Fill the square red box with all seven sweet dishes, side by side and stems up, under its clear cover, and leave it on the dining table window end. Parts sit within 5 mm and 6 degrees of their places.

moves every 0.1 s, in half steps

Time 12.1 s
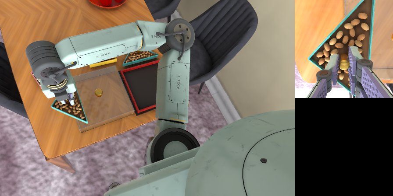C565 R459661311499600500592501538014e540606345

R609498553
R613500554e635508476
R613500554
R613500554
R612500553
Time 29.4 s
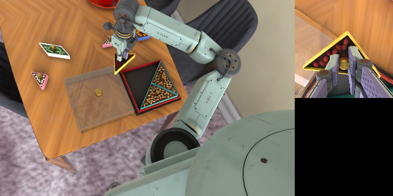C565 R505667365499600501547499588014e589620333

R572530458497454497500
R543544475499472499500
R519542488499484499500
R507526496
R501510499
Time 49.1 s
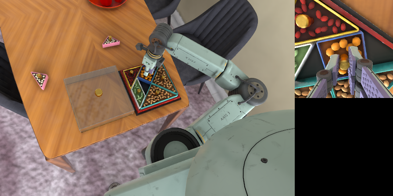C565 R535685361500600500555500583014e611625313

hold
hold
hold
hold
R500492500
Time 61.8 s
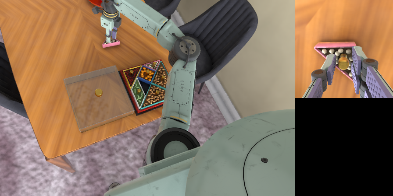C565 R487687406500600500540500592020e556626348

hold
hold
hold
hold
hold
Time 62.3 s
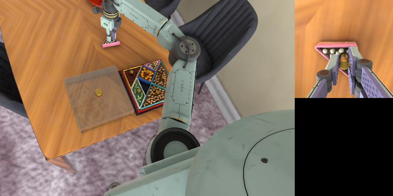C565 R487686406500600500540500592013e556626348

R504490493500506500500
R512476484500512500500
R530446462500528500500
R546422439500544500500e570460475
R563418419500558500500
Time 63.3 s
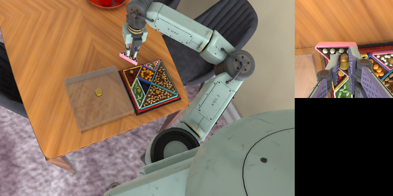C565 R512667373500600502595500531013e592611329

R575500400497572500500
R573500401497570500500
R568504413497564500500e565488416
R558512423497556500500
R538530451497536500500
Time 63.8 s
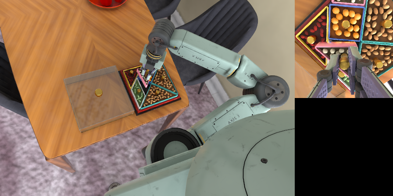C565 R532669348500600501595501469013e611607306

R519542474497520500500
R505538491
R503524497
R501512499
hold
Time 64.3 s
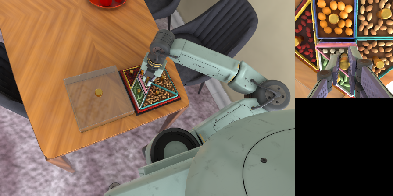C565 R533676346500600500593500463013e613610304

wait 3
R499502501
R500506503
R499512501
R500518500
R500524500
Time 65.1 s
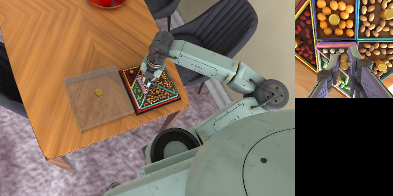C565 R533678346500600500593500463013e613611304

R500528500
R499524499
R500518500
R500510500
R500506500
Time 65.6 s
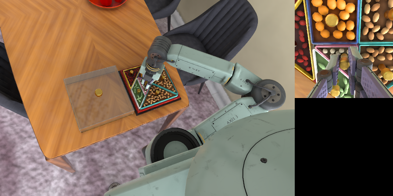C565 R533684346500600500593500463013e613613305

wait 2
R500500500
hold
R500500500500498500522
hold
R500500500500500500500
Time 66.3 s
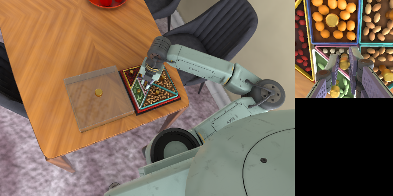C565 R533684346500600500593500464019e613613305

hold
hold
hold
R500498500
R500490500
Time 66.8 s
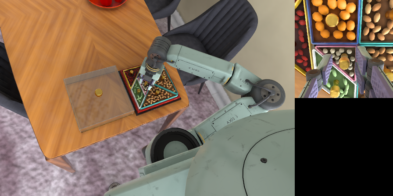C565 R533684346500600500593500464035e613613305

R500476500
R497450497
R490432496
R467440488
R440460476499500499521
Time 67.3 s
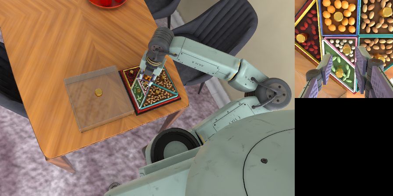C565 R530672345500600500593500464035e611607305

R411480466
R393494460e433498583
R385500456e424518593
R382502453e409506588
R387500454e399498578
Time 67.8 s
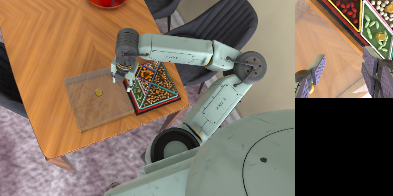C565 R502669334501600500593499464056e592604326

R394500458e399512573
R417500469500500503500e418516552
R441502478
R470502488
R490504496
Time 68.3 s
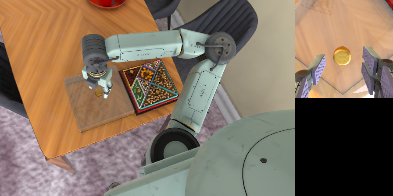C565 R483669327500600500593500464056e572605338

R499504501
R500502500
R500502500
hold
hold
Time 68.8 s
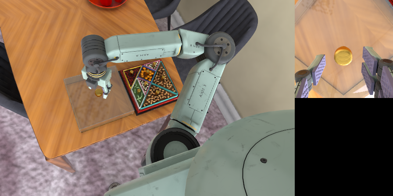C565 R482670327500600500593500464056e572605338

R500506500
R499516499
R497526497
R499532499
R500530500
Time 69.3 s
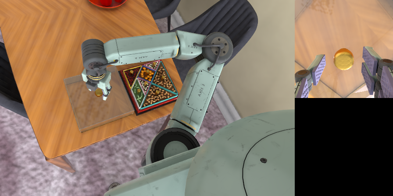C565 R482675326500600500593500464056e572607339

R500522500
R499512499
R499504499
hold
R500500500500500500460
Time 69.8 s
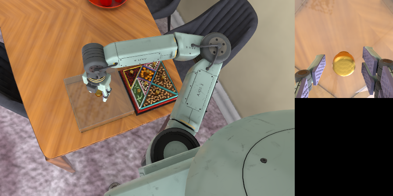C565 R482678326500600500593500464056e571609339

R500500500500500500460
R500502500500500500460
R500502500500500500460
R500500500500500500460
R500500500500500500463
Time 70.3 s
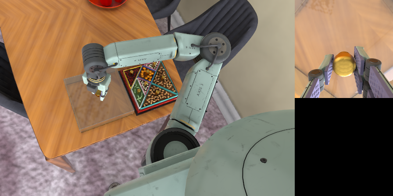C565 R482679326500600500593500464031e571609340

hold
hold
hold
hold
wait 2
R500490500
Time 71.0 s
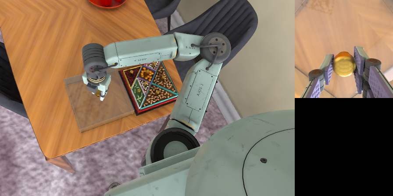C565 R482679326500600500593500464030e571609340

R501476501
R503446503
R510420504
R532410513e536474473
R556420522e558490467
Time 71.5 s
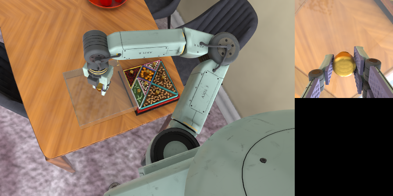C565 R485664328500600500593500464030e575603336

R583448534
R603476542
R612492545
R615498544
R613500546
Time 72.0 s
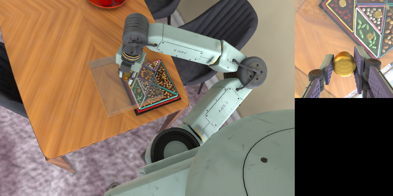C565 R512657338499600500593501464030e600609321

R613500546e570518426
R609500545e560500422
R596502538
R570518528
R543536518
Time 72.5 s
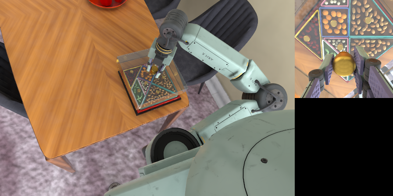C565 R538658348499600500593501464030e615614303

R517550508
R506556503
R500542500
R499522499
hold
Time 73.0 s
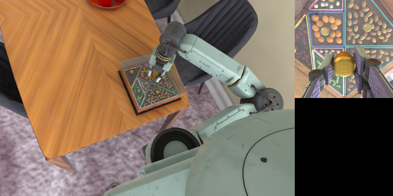C565 R540670349500600500593500464030e616619302

R500500500
hold
hold
R501500501
R501502501
R500506500
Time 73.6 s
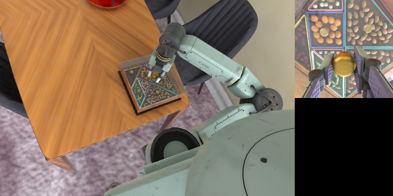C565 R540671350500600500593500464030e617620302

R499512499
R500516500
R500518500
R500516500
R500510500
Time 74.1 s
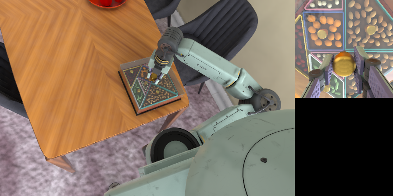C565 R540676350500600500593500464030e617622302

R500506500
hold
R500500500
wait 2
R501500499500500500526
hold
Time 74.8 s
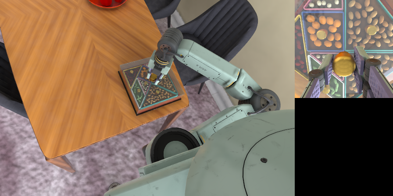C565 R540677350500600500593500464031e617622302

hold
hold
hold
hold
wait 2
R500498500
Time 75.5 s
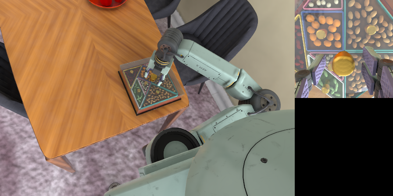C565 R540677349500600500593500464056e617622302

R500492500
R499474499
R499450499
R498430490
R499420475
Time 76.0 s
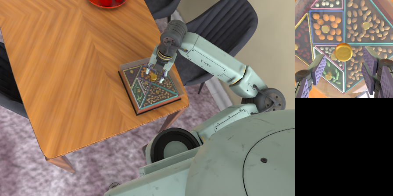C565 R540665348500600500593500464056e616617302

R500418459e501462479
R500424448e502470477
R498442452
R500466467
R499484483
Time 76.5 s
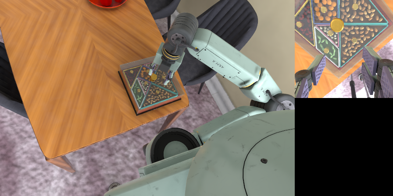C565 R540650338500600501593500464056e617610296

hold
hold
hold
hold
hold
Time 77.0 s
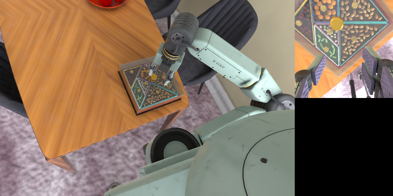C565 R540649337500600500593500464056e617609296

hold
hold
hold
hold
hold
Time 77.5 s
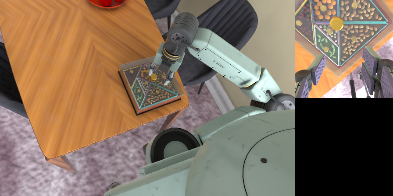C565 R540649337500600500593500464056e617610296

done
